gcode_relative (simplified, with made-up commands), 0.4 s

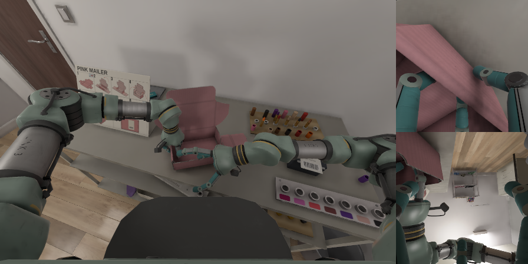R 355 16 151, 5 87 -49, -80 33 50, 135, tips 0 -76 147, 65 37 147, -65 38 147. L 498 105 32, 0 0 -100, 1 100 0, 31, tips 0 27 145, 20 -14 144, -17 -10 144. Base. Head 0 49. Camera 104 -1 615, 66 0 -75, 0 -100 0

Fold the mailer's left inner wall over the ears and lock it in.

T1 G91 G1 X0.1 Y0.3 Z-0.1 A0.0 B0.0 C0.0 S135.1
T2 G91 G1 X0.2 Y0.3 Z-0.1 A0.0 B0.0 C0.0 S35.2
T2 M100 (thumb) 0.0 2.7 1.4
T2 M100 (index) 4.3 -2.6 2.7
T2 M100 (middle) -2.6 -1.8 1.7
